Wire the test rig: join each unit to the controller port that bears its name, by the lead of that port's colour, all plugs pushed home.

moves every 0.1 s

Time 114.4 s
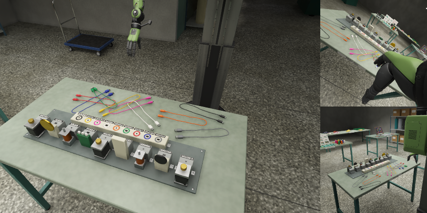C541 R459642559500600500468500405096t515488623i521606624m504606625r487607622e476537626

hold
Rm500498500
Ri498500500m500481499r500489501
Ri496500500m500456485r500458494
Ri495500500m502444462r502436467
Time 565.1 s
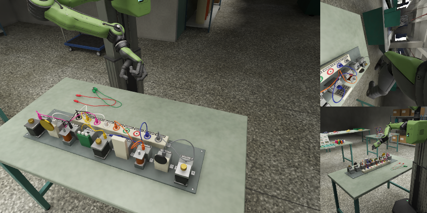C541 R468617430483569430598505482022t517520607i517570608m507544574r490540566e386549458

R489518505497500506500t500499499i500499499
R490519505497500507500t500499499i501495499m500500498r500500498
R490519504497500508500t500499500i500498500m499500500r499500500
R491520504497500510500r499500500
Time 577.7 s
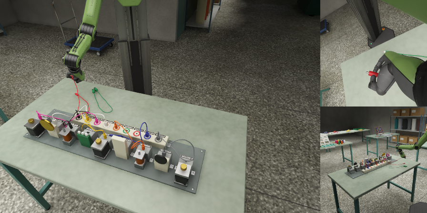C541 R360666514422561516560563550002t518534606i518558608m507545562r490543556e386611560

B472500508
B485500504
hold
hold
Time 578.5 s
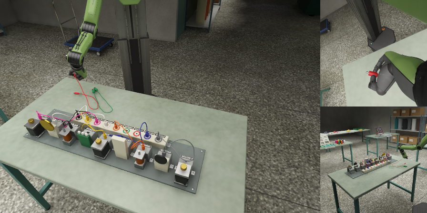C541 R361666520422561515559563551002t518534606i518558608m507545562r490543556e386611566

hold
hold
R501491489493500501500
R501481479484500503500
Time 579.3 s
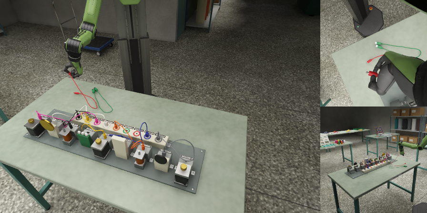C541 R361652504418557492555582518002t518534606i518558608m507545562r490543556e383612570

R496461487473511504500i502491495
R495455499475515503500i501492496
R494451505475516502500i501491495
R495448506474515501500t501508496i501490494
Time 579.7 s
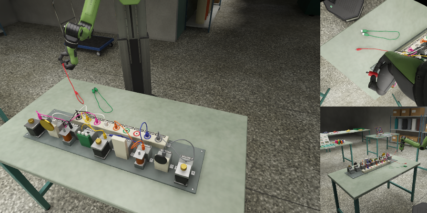C541 R359633501413549488550583475002t518534606i518557608m507545562r490543556e376612575

R495445507474513501500t501510495i502489493
R495441507474511501500t502511494i503487492
R496439507475508501500t502513494i503486492
R497437506476505502500t502514493i504485491
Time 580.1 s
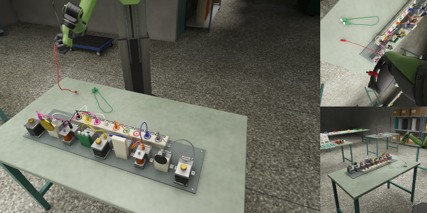C541 R357608503411542484542566438002t519534605i518557608m507545562r490543556e365608578

R497437505478503503500i503485491
R498439504480500504500
R499448503484499504500
R499460503488499504500t500516492i503484491
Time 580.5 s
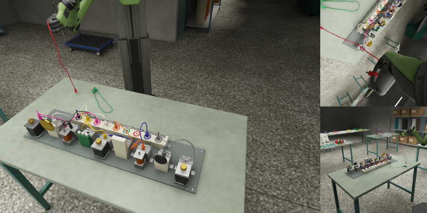C541 R357584505409533475539548421001t519534606i519557608m507545562r490543556e357601575

R499478502
R499493501498500501500
hold
hold
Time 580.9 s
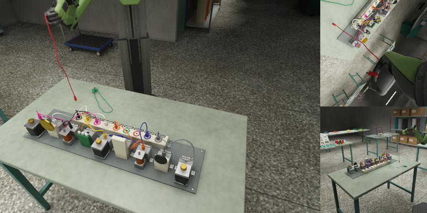C541 R356576505408529472538542418001t518534606i519557608m507545562r490543556e355598574

hold
hold
hold
hold
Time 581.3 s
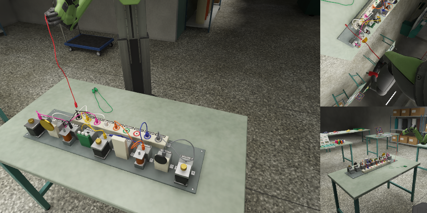C541 R356576505408529472538542418001t518534606i519557608m507545562r490543556e355598574

hold
hold
hold
hold
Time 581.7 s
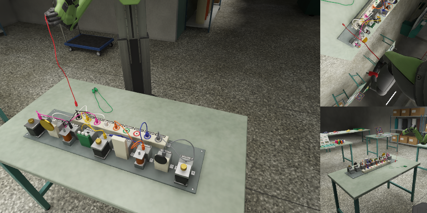C541 R356576505408529472538542418001t518534606i519557608m507545562r490543556e355598574

hold
hold
hold
hold
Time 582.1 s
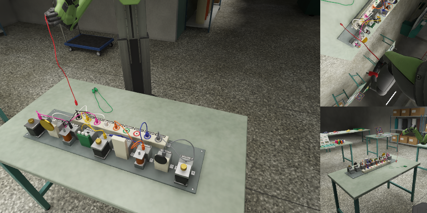C541 R356576505408529472538542418001t518534606i519557608m507545562r490543556e355598574

hold
hold
hold
hold
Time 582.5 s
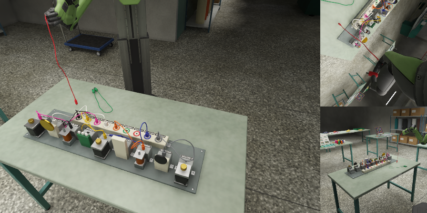C541 R356576505408529472538542418001t518534606i519557608m507545562r490543556e355598574

hold
hold
hold
hold
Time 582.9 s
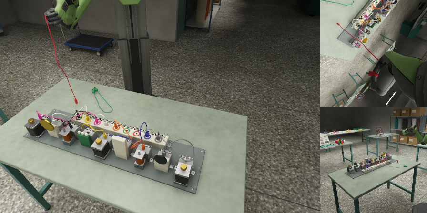C541 R356576505408529472538542418001t518534606i519557608m507545562r490543556e355598574

hold
hold
hold
hold
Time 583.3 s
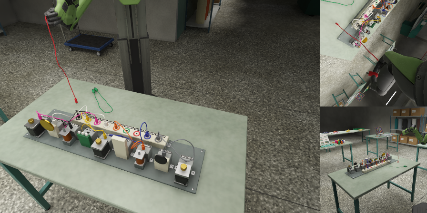C541 R356576505408529472538542418001t518534606i519557608m507545562r490543556e355598574

hold
hold
hold
hold
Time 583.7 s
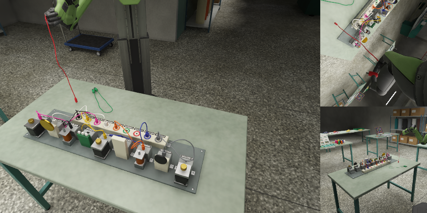C541 R356576505408529472538542418001t518534606i519557608m507545562r490543556e355598574

hold
hold
hold
hold
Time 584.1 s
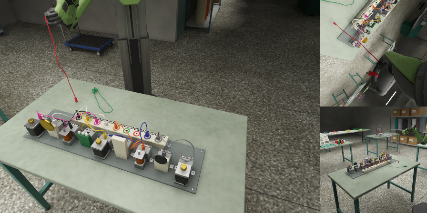C541 R356576505408529472538542418001t518534606i519557608m507545562r490543556e355598574

hold
hold
hold
hold
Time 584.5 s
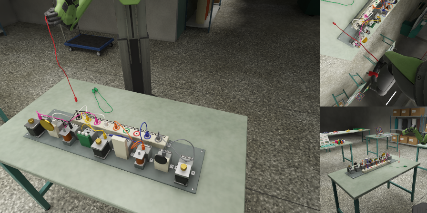C541 R356576505408529472538542418001t518534606i519557608m507545562r490543556e355598574

hold
hold
hold
hold
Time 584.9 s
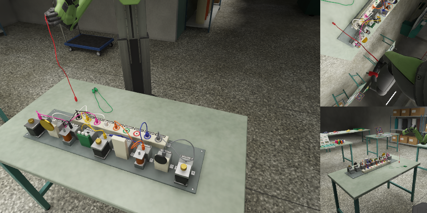C541 R356576505408529472538542418001t518534606i519557608m507545562r490543556e355598574

hold
hold
hold
hold
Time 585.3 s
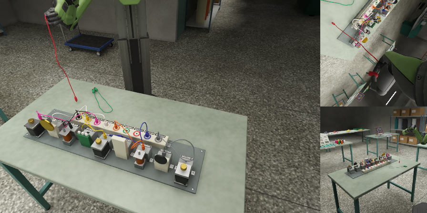C541 R356576505408529472538542418001t518534606i519557608m507545562r490543556e355598574

hold
hold
hold
hold
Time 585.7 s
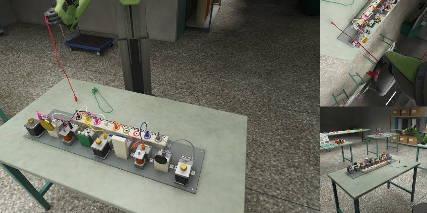C541 R356576505408529472538542418001t518534606i519557608m507545562r490543556e355598574

hold
hold
hold
hold
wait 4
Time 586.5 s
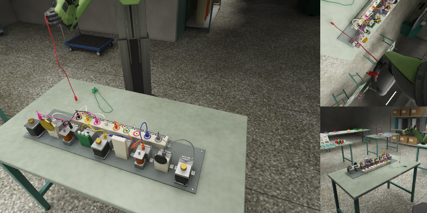C541 R356576505408529472538542418001t517534606i519557608m507545562r490543556e355598574

hold
hold
hold
hold
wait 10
